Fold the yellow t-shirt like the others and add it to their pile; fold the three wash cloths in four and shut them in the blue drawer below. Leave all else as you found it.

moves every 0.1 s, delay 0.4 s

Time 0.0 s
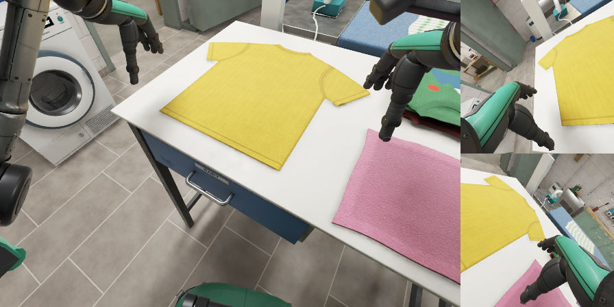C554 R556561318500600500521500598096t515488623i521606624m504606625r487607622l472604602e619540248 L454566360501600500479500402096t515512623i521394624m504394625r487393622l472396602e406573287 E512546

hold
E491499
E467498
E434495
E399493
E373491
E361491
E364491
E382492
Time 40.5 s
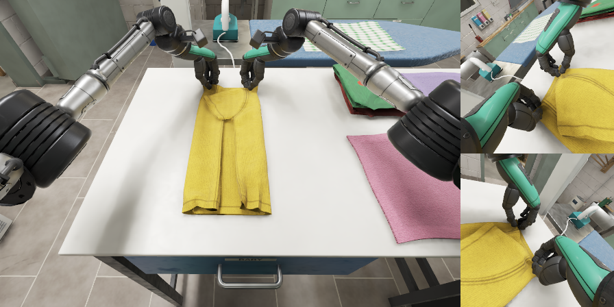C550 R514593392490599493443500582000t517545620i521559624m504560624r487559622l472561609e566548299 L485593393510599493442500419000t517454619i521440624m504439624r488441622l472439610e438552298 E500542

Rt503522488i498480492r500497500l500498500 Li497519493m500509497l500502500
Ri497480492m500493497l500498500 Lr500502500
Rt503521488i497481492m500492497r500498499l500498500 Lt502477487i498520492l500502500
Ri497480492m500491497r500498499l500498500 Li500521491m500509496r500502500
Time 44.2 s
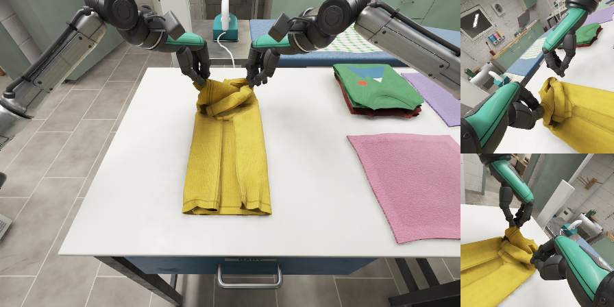C550 R515572363482598505445486582000t515555618i524554625m504552624r487549621l473551610e597548286 L483572363518598505442514420000t516452620i516440625m504444625r488448622l473446610e409562285 E500542

R500499487500500501500t501502498i498490497m500497499 L500499488
R500499493t500494501i500494499m500499500 L500499494i504523491r500501500
Rt499488503i499499500m500501500
Ri499499500
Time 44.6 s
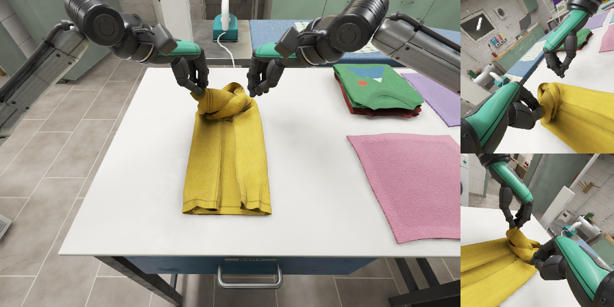C550 R515571352481598507444483581000t514555618i522555625m504552624r487551621l473552610e604548280 L483571352520598507443517420000t516452620i516440625m504444625r488448622l473446610e402564279 E500542

Lt504474485
Ll500501500
R500500500t499490502i500499500m500499501 Lm501509495
Rt500495502i500498500m500497501
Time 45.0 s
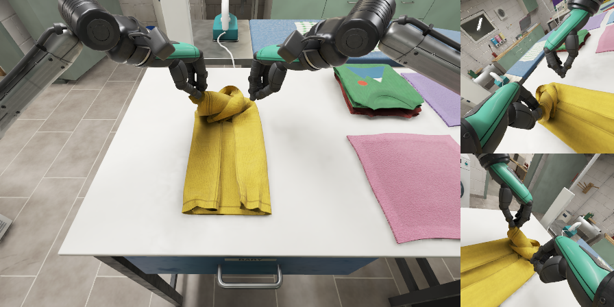C550 R515571349480598507445483581000t515549619i523554626m504552624r487551621l473552610e606548279 L483571350520598507443517420000t516452620i516441625m504445625r488448622l473446610e400563278 E500542

Rt500496502
Lm500510495
Rt501501501i499499500
Rt501502501i499499500
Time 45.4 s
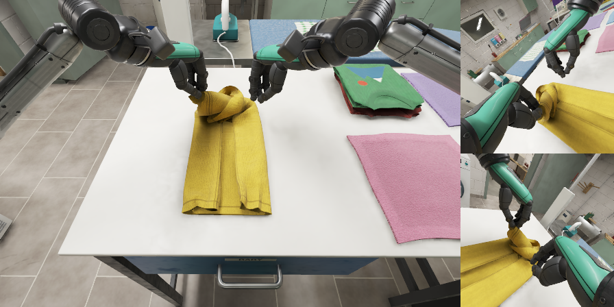C550 R515571349480598507445483581000t513537622i522553626m504552626r487551621l473552610e606548279 L483571350520598507443517420000t516452621i516440626m504444625r488448622l473447610e400563278 E500542

Rt501504501 Li504524490r500501500
Rt501504500
Rt501501499i500499499 Li504524490
Rt502513495i499492497m500497498
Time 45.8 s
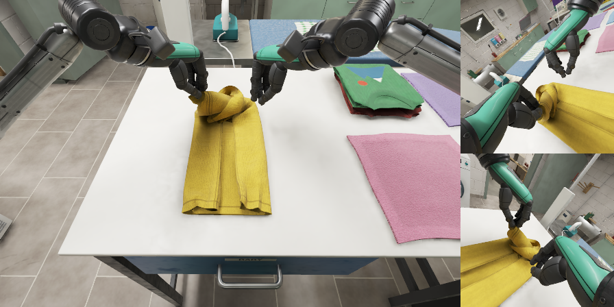C550 R515571349480598507445483581000t514537624i522552626m504550626r487551621l473552610e606548279 L483571350520598507443517420000t516452621i516440626m503446624r488448622l473447610e400563278 E500542

Rt504527488i498484493m501493496
Rt504530485i498483492m501492495
Rt503520491i498487494m500495497 Lt503474485
Rt502509496i499492497m500497499
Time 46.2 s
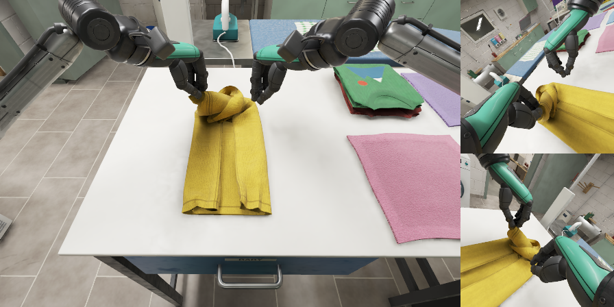C550 R515571349480598507445483581000t515540624i521551626m504550626r487551621l473552610e606548279 L483571350520598507443517420000t517452621i517440626m503446624r488449622l473447610e400563278 E500542

Rt501505497i500494498m500499499 L500500500
R502499503t501501498i501497499m500501500r500502500l500502500 L500500503t503474484l500501500
R504499506t500496500i500502500m499504500r500503500l500504500 L500500508
R507498511499500499500t500489501i501509501m499509501r500508500l498509500 L500500514499500500500
R509498515t500492502i501507501m500507501r500505500l500505500 L500500519499500501500
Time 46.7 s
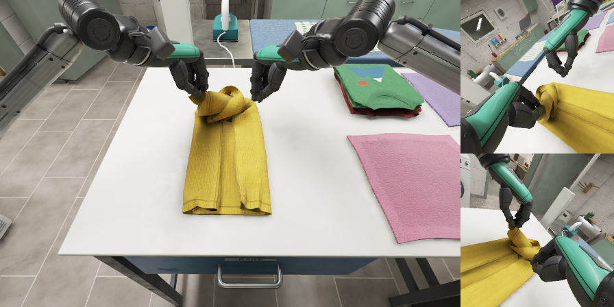C550 R515571349480598507445483581000t514545623i521552626m504550625r487551621l473552610e606548279 L483571350520598507443517420000t517452621i518440626m503448624r488449622l473447610e400563278 E500542

R511497519498500499500t500490501i500510500m500509500r500508500l500506500 L500500523499500501500
R512498521498500499500t500496501i499504500m500504500r500504500 L500500526498500501500
R512497522498500498500t500494500i499506499m500506500r500506500l500507500 L500500528498500501500
R510497521498500498500t501498500i499502499m500503500r500503500l500504500 L500500528498500501500
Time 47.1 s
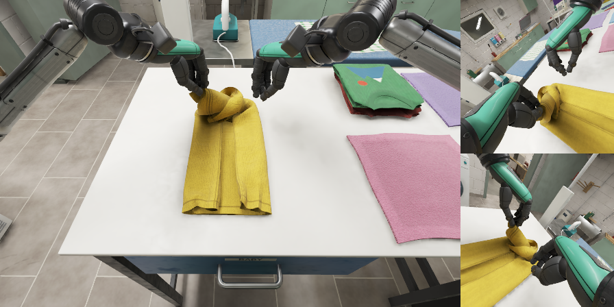C550 R517570353481598506445484582004t514537623i522556626m503556625r487557621l472559610e605548279 L483571354519598506443516420000t517452621i518440626m503448624r488449622l473448610e402563279 E500542

R507497520t501495500i500506499m500506500r500506500l500506500 L500501526499500501500
R505499518499500499500t501498501i499502500m501503500r500503500l501503500 L500502524499500502500
R503500516499500498500t500495501i500504500m501505500r500505500l501505500e490494509 L500503522499500502500
R501500515498500498500t500497500 L501504521498500501500
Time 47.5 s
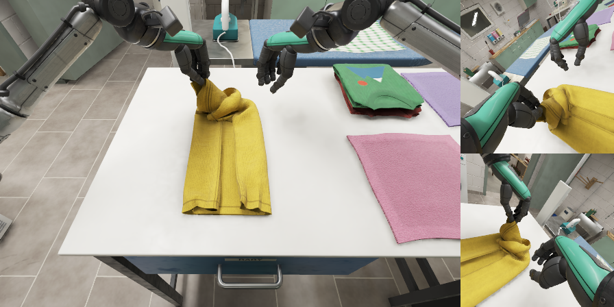C550 R522569361483598503444487582018t514530624i522563626m503563625r487563621l472565610e603547282 L483571365518598503442513419000t517451621i518440626m503448624r488449622l473448610e408561285 E500542

R500501515t500496500i500504500m500504500r500504500l500504500 L500508521498500501500
R500502515498500499500t500498500i500502500m500501500r500501500l500502500 L500511521499500502500
R500503515t500497500i500504500m500503500r500503500l500503500 L500514520499499502500
R500503515498500499500 L500515518499499501500
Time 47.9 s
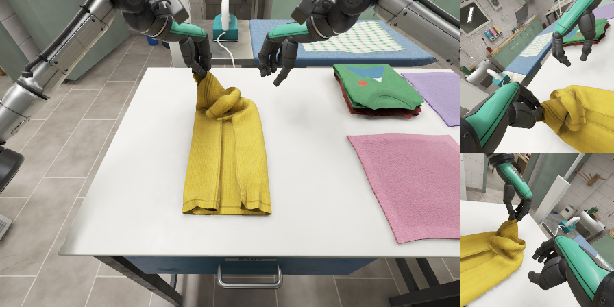C550 R523569368485599501444491582027t515526625i521568625m504568625r487569621l473570610e598546286 L483572375515599500442509419000t517451621i518440626m503448624r488449622l473448610e415558290 E500542

R500504515498500498500t500496500i500504500m500504500r500504500l500504500 L500515515498500501500
R500503514i500502500m500502500r500502500l500502500 L500513513
R500504514499500499500t500496500i500503500m500503500r500503500l500504500 L501512510499500501500
R500504513499500499500 L500514508
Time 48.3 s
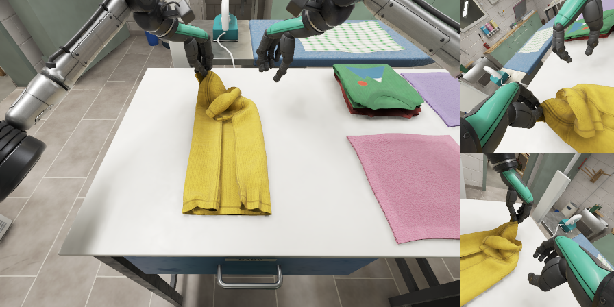C550 R523570375486599498443494582034t515522624i521572625m504572625r487572621l473574610e593545289 L483577383513599497442505419000t517451621i518440626m503448624r488449622l473448610e422555294 E500542

R499503511499500498500t501496500i500503500m500503500r500504500l500504500 L500514507499500501500
R499503509t501498500 L500514507499500501500
R500503508499501499500t500497500i500503500m500504500r500504500l500503500 L500513506499500501500
R501503507t500498500m500502500r500502500 L500511504
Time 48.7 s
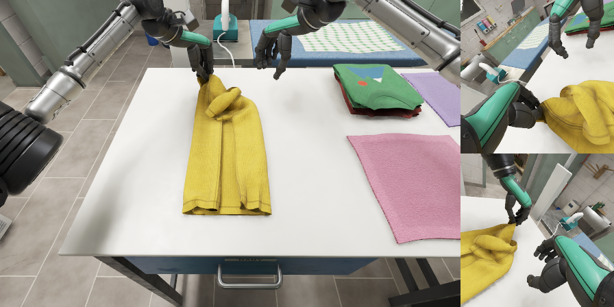C550 R524572381488599495443497582042t514518624i521575625m504575625r487576621l473578610e587544293 L483583388512599495442503419000t517451621i518440626m503448624r488449622l473448610e428553296 E500542

R500501505t500496500i500504500m500504500r500503500l500503499 L501508503500499501500
R499500503500500500500 L501506502
Rm500502500
hold
